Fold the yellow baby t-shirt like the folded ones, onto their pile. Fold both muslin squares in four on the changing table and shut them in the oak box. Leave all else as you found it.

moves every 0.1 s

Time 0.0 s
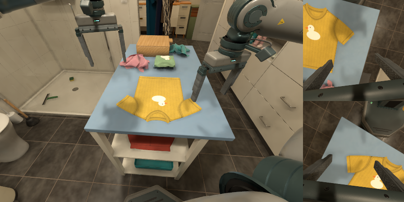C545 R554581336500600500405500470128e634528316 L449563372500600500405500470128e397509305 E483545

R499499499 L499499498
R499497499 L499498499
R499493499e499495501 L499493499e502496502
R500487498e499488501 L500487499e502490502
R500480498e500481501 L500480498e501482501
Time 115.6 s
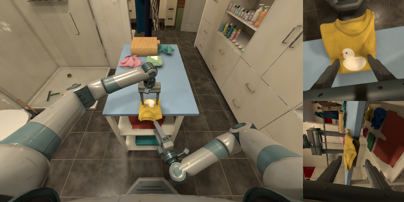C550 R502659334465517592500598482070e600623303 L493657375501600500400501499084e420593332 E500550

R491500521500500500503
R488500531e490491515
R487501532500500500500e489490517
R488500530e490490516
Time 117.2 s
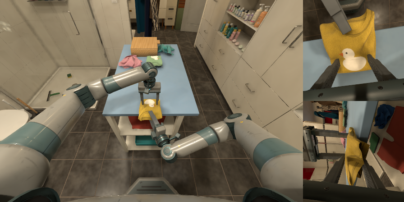C550 R494658353465516592500598482053e594617312 L493657375501600500400501499084e420593332 E500550

R500498500500500500496
hold
R500499499500500500496
R500500499
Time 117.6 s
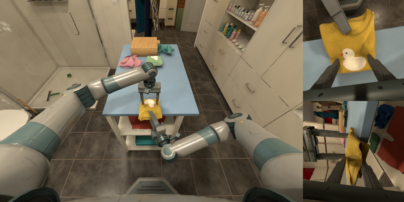C550 R494658354465517592500598482045e594617312 L493657375501600500400501499084e420593332 E500550

R500500499500500500496
hold
R499499499501500500496
hold
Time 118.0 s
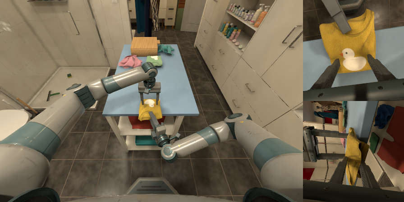C550 R494658354465516592500598482037e594617311 L493657375501600500400501499084e420593332 E500550

R499499499500500500496
hold
R500499499500500500496
hold
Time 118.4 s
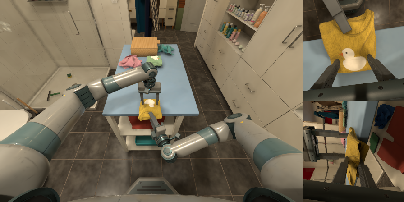C550 R494658353465516592500598482029e594617311 L493657375501600500400501499084e420593332 E500550

R500499499500500500496
hold
R500499499500500500496
hold
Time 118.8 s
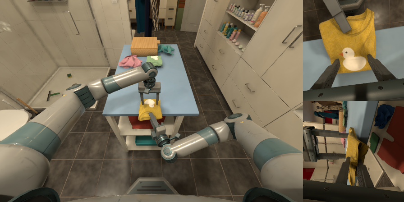C550 R494658353465516592500598482021e594617311 L493657375501600500400501499084e420593332 E500550

R500499499500500500496
hold
R499500499500500500496
hold
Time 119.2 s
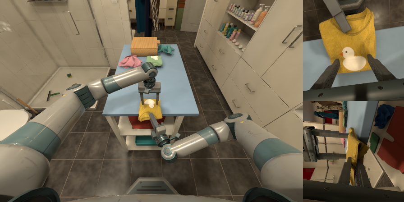C550 R494658353465516592500598482014e594617311 L493657375501600500400501499084e420593332 E500550

R499500499500500500496
R500499499
R500499499500500500497
hold
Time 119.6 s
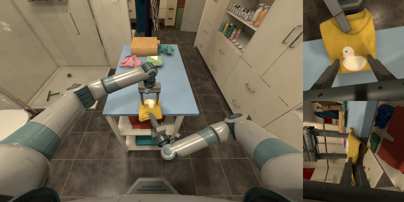C550 R494658353465516592500598482009e594618311 L493657375501600500400501499084e420593332 E500550

hold
hold
R500500500500500499497
R500500500500500499505
hold
R499499499500500500500
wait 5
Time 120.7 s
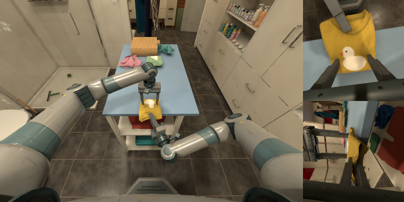C550 R494658354465516592500598483009e594618311 L493657375501600500400501499084e420593332 E500550

L498491498
L497481498
L493472498
L488469499500500500494
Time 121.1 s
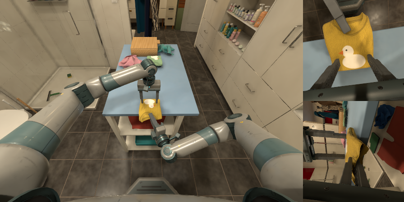C550 R494658353465516592500598483009e594618311 L493653375500600500400500499084e419591332 E500550

L478470498
L469472498500500500496
L459473498e466485497
L454474498500500500495e461483495
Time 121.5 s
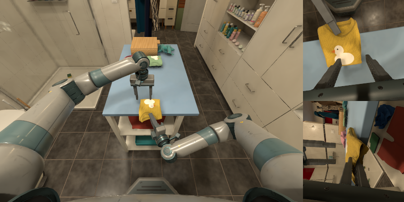C550 R494658353465516592500598483009e594618311 L482642375500600501400500499069e410587332 E500550

L450476497
L449476496499500500496
L449476497e459480490
L450476497499500500495e458473489
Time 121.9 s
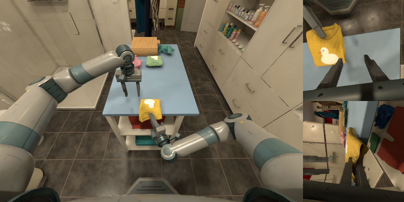C550 R494658353465516592500598483009e594618311 L467635374501600500400501499065e396581329 E500550

L450476497e460473488
L452476497
L466483497
L482491498
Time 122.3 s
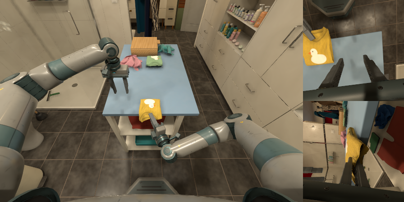C550 R494658353465516592500598483009e594617311 L451628373501600500400501499060e382574324 E500550

L496497499500500501500
hold
hold
hold
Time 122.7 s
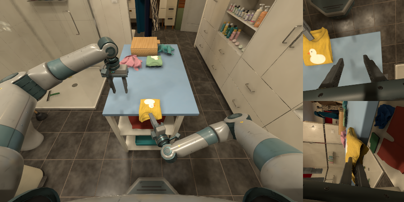C550 R494658353465516592500598483009e594618311 L450627373500600500400500499060e382573324 E500550

hold
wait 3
R501490499502500500500
R501480500504500500500e501493505
R501472501505500500500e502490507
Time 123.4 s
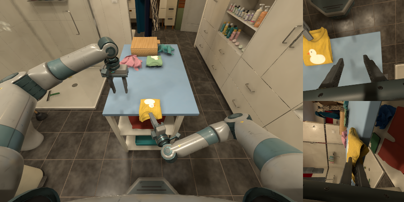C550 R494657353465516592500599483009e595617312 L450627373500600500400500499060e382573324 E500550

R501469503e502487509
R501468504504500500500e503487509
R501467506504500500500
R501467508504500501500
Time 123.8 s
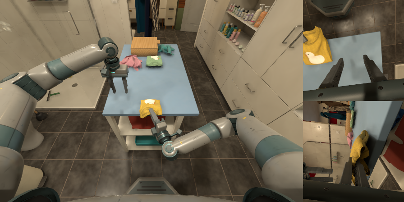C550 R495645355465511593501599488009e596613315 L450627373500600500400500499060e382573324 E500550

R501469510504500501500
R502471512e505482510
R502473514
R503474517
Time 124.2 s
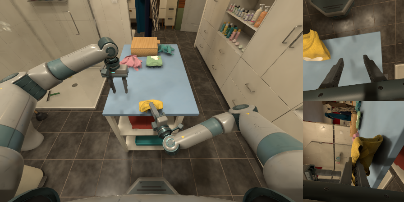C550 R495636359465508593500600491009e597608318 L450627373500600500400500499060e382573324 E500550

R503476518
R503476519
R503477519 L501499498
R502477519e504478511
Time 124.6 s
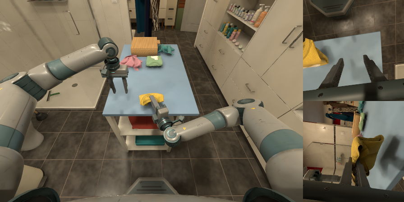C550 R496628366465508593500600492009e599601320 L450627373500600500400500499060e382573324 E500550

R503478518e505478510
R502483513e503484507
hold
hold
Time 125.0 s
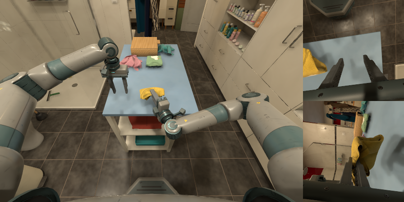C550 R496622371465508593500600492009e601596323 L450627373500600500400500499060e382573324 E500550

hold
hold
hold
hold
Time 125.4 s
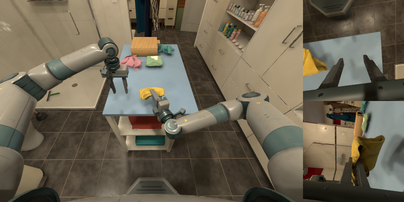C550 R496622371465508593500600492009e600596323 L450627373500600500400500499060e382573324 E500550

hold
hold
hold
hold
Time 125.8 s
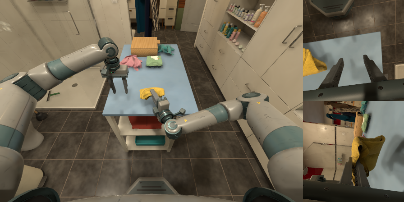C550 R496622371465508593500600492009e600596323 L450627373500600500400500499060e382573324 E500550

hold
hold
hold
hold
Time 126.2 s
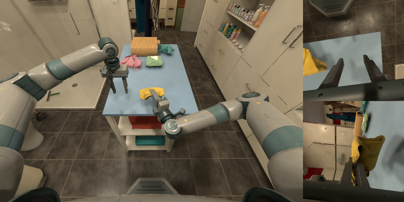C550 R496622371465508593500600492009e600596323 L450627373500600500400500499060e382573324 E500550

hold
hold
hold
hold
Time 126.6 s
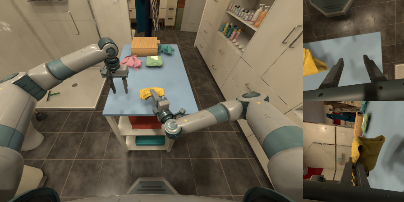C550 R496622371465508593500600492009e600596323 L450627373500600500400500499060e382573324 E500550

hold
hold
hold
hold
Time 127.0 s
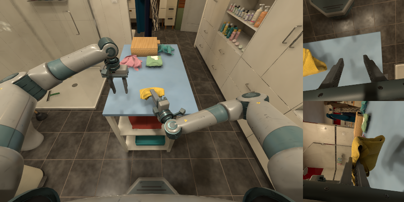C550 R496622371465508593500600492009e600596323 L450627373500600500400500499060e382573324 E500550

hold
hold
hold
hold
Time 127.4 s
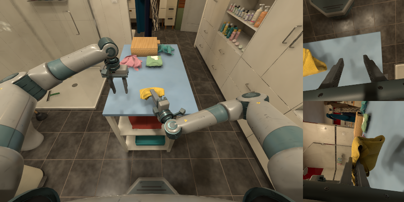C550 R496622371465508593500600492009e600596323 L450627373500600500400500499060e382573324 E500550

hold
hold
hold
hold
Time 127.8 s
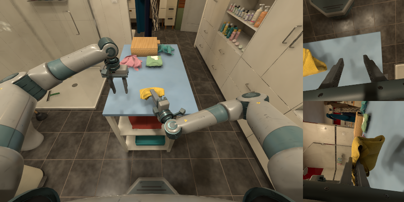C550 R496622371465508593500600492009e600596323 L450627373500600500400500499060e382573324 E500550

B501500500
B507500500
B516500500
B527500500
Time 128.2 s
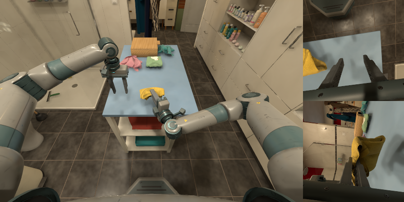C550 R496622372465507593500600492009e600596324 L450627374500600500400500499060e382574325 E500550

B537500500
B545500501
B550500501
B552500500
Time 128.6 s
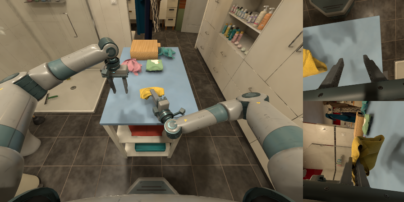C550 R496623371465508593500600491009e600596323 L450628373500600500400500499060e382574324 E500550

B552500500
B550500500
B546500501
B540500500
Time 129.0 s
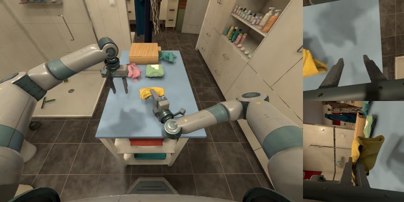C550 R496622371465508593500600491009e600596322 L450627373500600500400500499060e382573323 E500550

B531500500
B521500500
B511500500
hold
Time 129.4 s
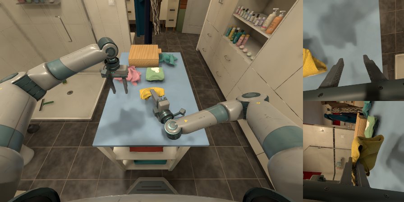C550 R496623370465508593500600491009e600596322 L450628372500600500400500499060e382573323 E500550

hold
hold
hold
hold
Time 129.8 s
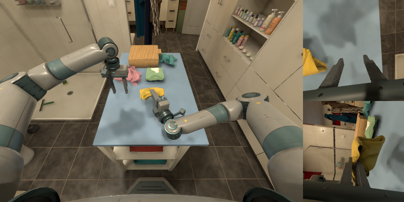C550 R496622371465508593500600492009e600596323 L450627373500600500400500499060e382573324 E500550

hold
hold
hold
hold
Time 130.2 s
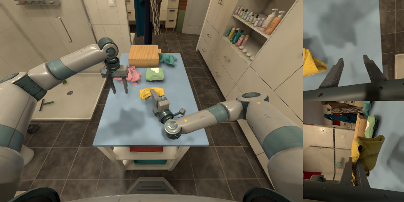C550 R496622371465508593500600492009e600596323 L450627373500600500400500499060e382573324 E500550

hold
hold
hold
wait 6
R501497507 L500497505502506498497
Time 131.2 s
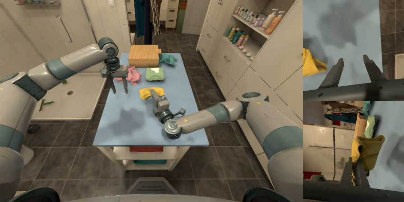C550 R496622371465508593500600492009e600596323 L450627373500600500400500500059e382573324 E500550

R502495516 L499495511503513497494
R504493523500499500500 L498494516504518495500
R504492524 L497493517504519495497
R504491524e506483505 L498493517505519495500
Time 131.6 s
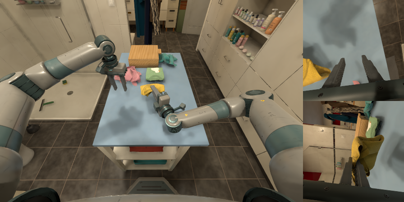C550 R497621378464508593500600491009e602593323 L449626378506600503402505519051e380573323 E500550

R504492524e504484505 L498493516505519495497
R504492523500499500500e503484505 L498493516505519495500
R504493524 L498493516505519495500
R504493524 L498493516505519495500
